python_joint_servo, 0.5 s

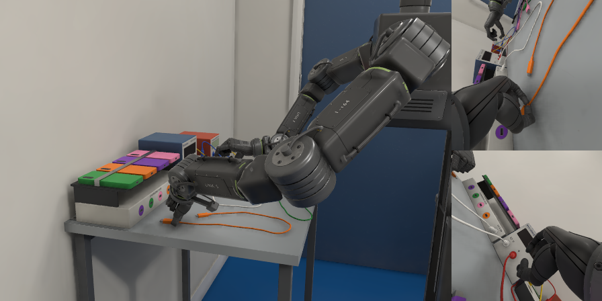R joints 68 53 -121 96 -66 -51 131, 566 -213 887, 76 11 -64, 53 47 71, 6, tips 14 26 90, 15 53 91, 5 37 62, -8 33 56, -18 33 50. L joints 39 37 -57 79 77 -40 -71, 569 145 820, 42 2 -91, -11 99 -3, 0, tips 14 -31 90, 16 -46 91, 6 -36 56, -8 -34 51, -18 -33 46. Torso joints 783. Base. Camera 176 1079 1255, 26 -93 -24, -96 -27 1
right.servo_j([1.188, 0.918, -2.118, 1.667, -1.159, -0.895, 2.280])
right.gripper.move(0.006)
right.move_thumb(0.014, 0.026, 0.090)
right.move_index(0.015, 0.053, 0.091)
right.move_middle(0.005, 0.037, 0.062)
right.move_ring(-0.008, 0.033, 0.056)
right.move_little(-0.018, 0.033, 0.050)
left.servo_j([0.673, 0.651, -0.992, 1.384, 1.343, -0.691, -1.246])
left.gripper.move(0.000)
left.move_thumb(0.014, -0.031, 0.090)
left.move_index(0.016, -0.046, 0.091)
left.move_middle(0.006, -0.036, 0.056)
left.move_ring(-0.008, -0.034, 0.051)
left.move_little(-0.018, -0.033, 0.046)
torso.move(0.783)
base.move(0.000, 0.000, 0.000)

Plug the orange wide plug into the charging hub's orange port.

right.servo_j([1.188, 0.919, -2.119, 1.669, -1.160, -0.895, 2.280])
right.move_thumb(0.015, 0.025, 0.090)
right.move_middle(0.005, 0.037, 0.063)
right.move_ring(-0.008, 0.034, 0.055)
left.servo_j([0.707, 0.673, -0.990, 1.475, 1.291, -0.741, -1.135])
left.move_thumb(0.015, -0.034, 0.089)
left.move_index(0.017, -0.042, 0.090)
left.move_middle(0.006, -0.037, 0.054)
left.move_ring(-0.008, -0.035, 0.049)
left.move_little(-0.018, -0.034, 0.044)
